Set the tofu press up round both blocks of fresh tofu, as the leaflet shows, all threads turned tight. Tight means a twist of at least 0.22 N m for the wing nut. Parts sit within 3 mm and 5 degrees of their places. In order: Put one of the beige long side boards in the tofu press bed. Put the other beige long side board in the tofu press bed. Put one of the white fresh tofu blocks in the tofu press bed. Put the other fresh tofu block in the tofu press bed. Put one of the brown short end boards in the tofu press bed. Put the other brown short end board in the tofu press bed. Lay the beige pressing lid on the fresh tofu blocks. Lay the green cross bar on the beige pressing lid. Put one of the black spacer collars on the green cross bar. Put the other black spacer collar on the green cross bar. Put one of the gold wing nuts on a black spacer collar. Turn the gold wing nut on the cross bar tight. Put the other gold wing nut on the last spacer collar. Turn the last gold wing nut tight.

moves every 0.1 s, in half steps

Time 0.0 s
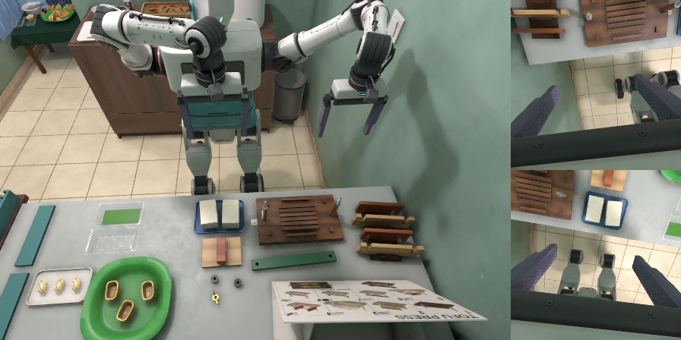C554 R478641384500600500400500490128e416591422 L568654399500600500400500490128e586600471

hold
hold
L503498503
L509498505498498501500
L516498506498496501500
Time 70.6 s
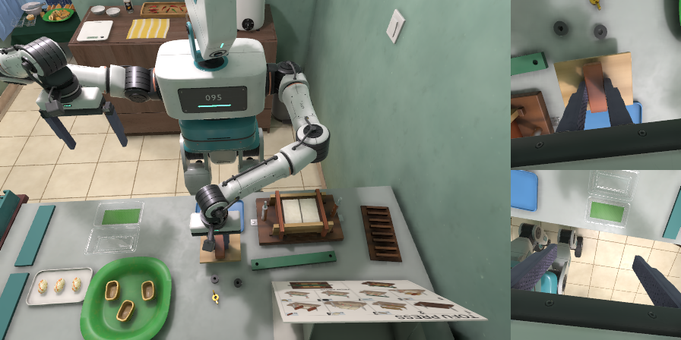C554 R395653383500600500400500491128e340618421 L478711335500600500400500492027e541640377

L503398501e499446507
L508396503
L525404511
L545416522
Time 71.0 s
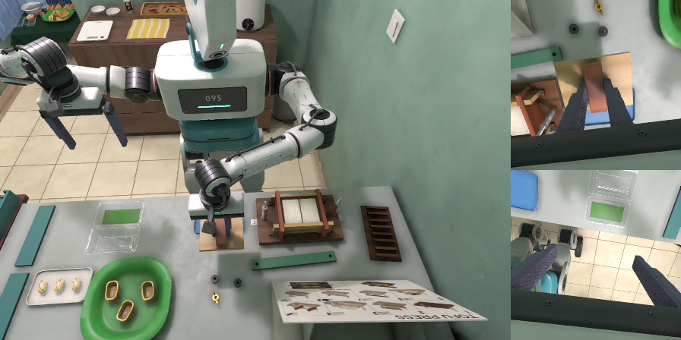C554 R395653383500600500400500490128e340619421 L482689336499600499400499492027e543629379

L569442533
L585468539
L593486542502500499500e591492536
L596496545e589496542
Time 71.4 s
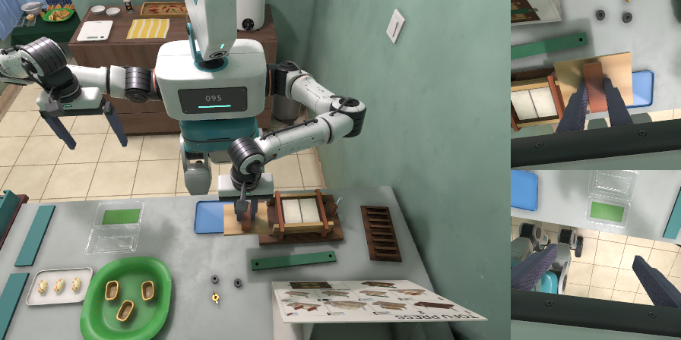C554 R395653383500600500400500490128e340619421 L500682345499600499400499492027e560626385

L596502545e589504548
L596502545
L596500545
L595502546
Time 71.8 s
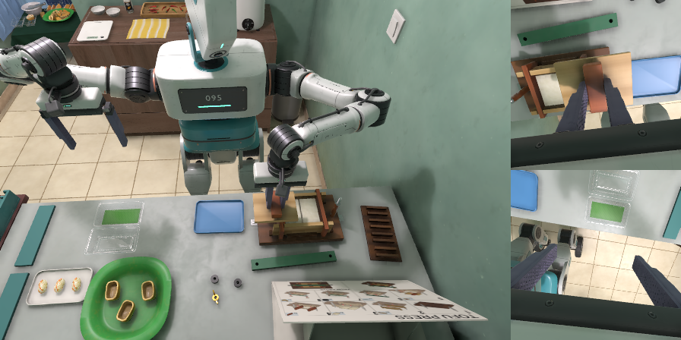C554 R395653383500600500400500491128e340619421 L521683355499600499400499492027e580627397

L594510544
L589522542
L574546533e551526561
L555564526
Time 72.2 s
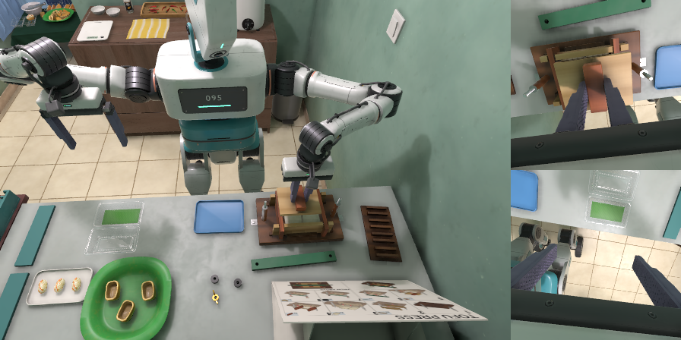C554 R395653383500600500400500491128e340619421 L537688362499600499400499492027e594633412

L532566514
L514556507
L503532503
hold
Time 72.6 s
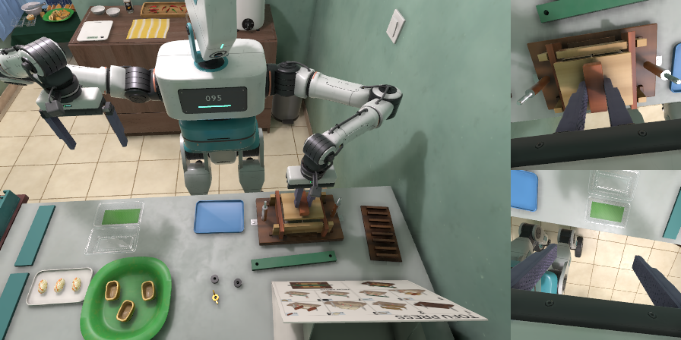C554 R395653383500600500400500491128e340619421 L542700365500600500400500492027e597638416

hold
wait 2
L499508498
L498518496
L499520498
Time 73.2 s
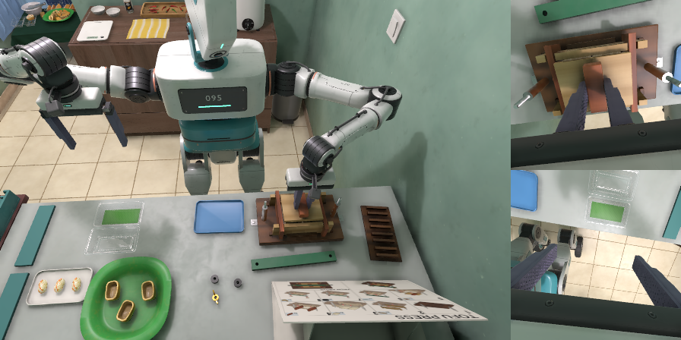C554 R395653383500600500400500491128e340619421 L542701364500600500400500492027e597639416

L500518500
L500518500
L500518500
L500512500
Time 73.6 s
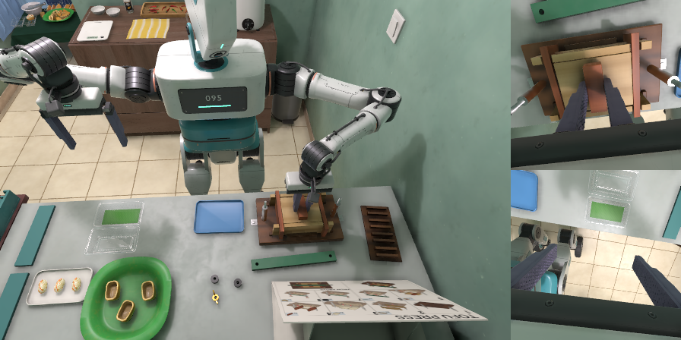C554 R395653383500600500400500491128e340619421 L542706364500600500400500492027e597640415

hold
hold
L500502500500500500511
hold
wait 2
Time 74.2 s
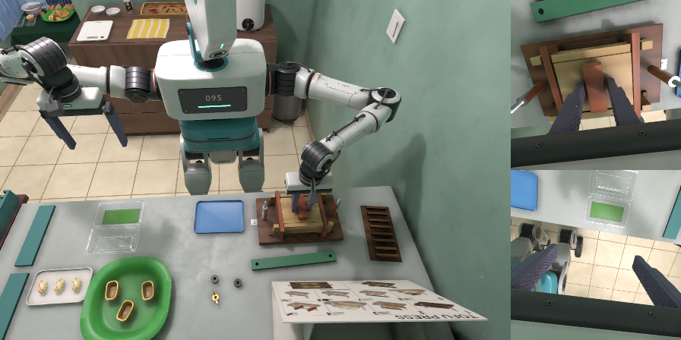C554 R395653383500600500400500491128e340619421 L542706364500600500400500492038e597640415

hold
hold
L500486500500502500503
L500462500500504500500
L499454494500514500500
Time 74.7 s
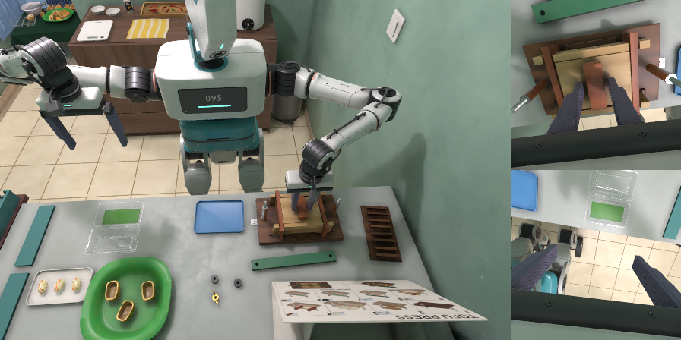C554 R395653383500600500400500491128e340619421 L542703364500600500400500494041e597639415

L501466482500526500500
L503482472500534500500e489486485
L503494468500536500500
L504500465499536498500
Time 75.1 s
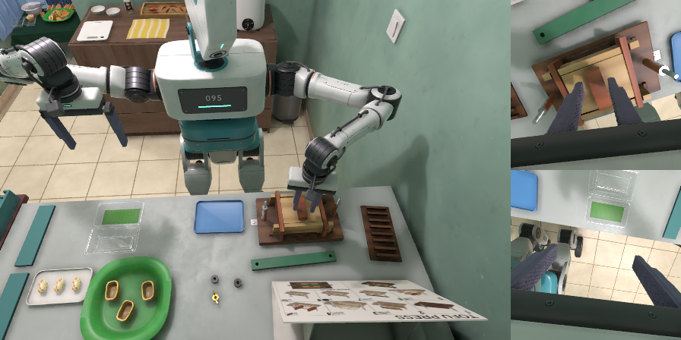C554 R395653383500600500400500491128e340619421 L542698359500600500401500517041e595637413

L503504463499536498500
L503506463500536500500
L502506464500536500500
L502508466500534500500
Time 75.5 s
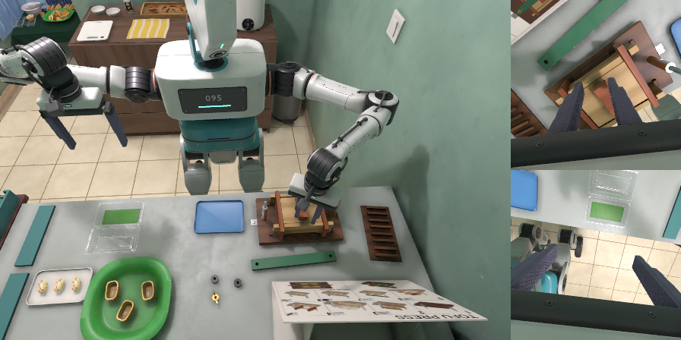C554 R395653383500600500400500491128e340619421 L543699351500600500410500543041e592638408

L502510466500534500500
L504510465497536499500
L504510465497536499500
L502512466500536500500
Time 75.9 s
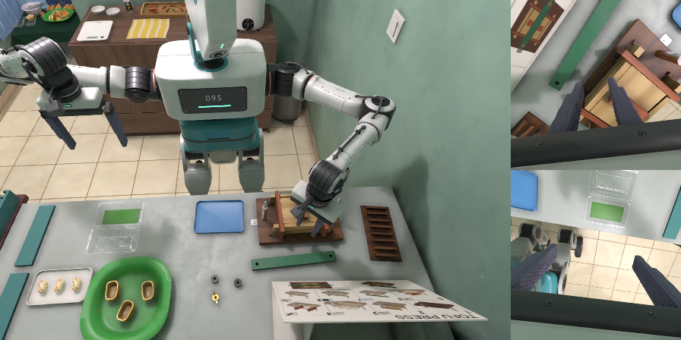C554 R395653383500600500400500490128e340619421 L544701344500600500424500565041e589639404

L502514466500536500500
L502516466498536501500e487502486
L503516468498536501500e487502486
L502518471499536498500e484504483
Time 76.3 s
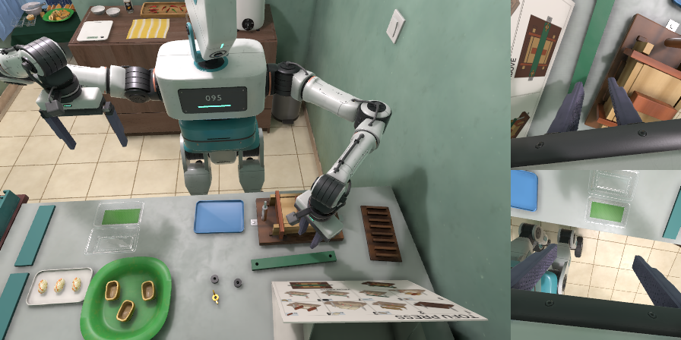C554 R395653383500600500400500490128e340618421 L544704336500600500445500583041e585640399

L503522472499536498500
L502526475498536501500
L502528479498536501500
L502530484500536500500
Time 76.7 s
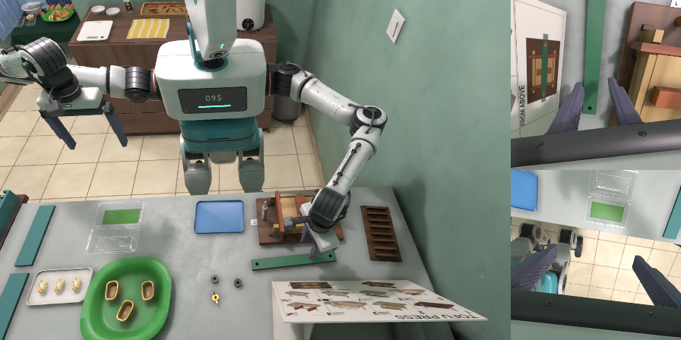C554 R395653383500600500400500491128e340619421 L545710331500600500470500595041e582643396

L501532487500536500500
L501528493499528498500
hold
hold
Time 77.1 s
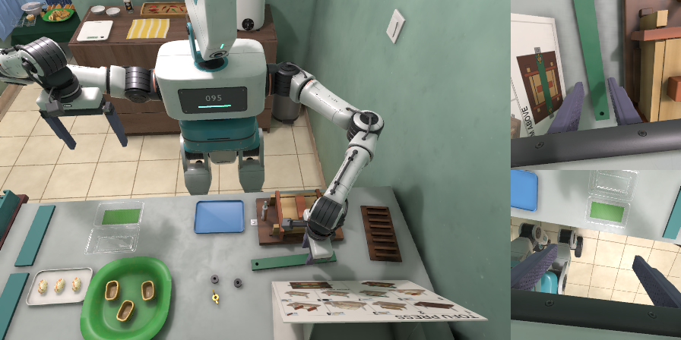C554 R395653383500600500400500490128e340619421 L545715329501600500489500599041e581645395

hold
L500500500
L500510500
L500526500
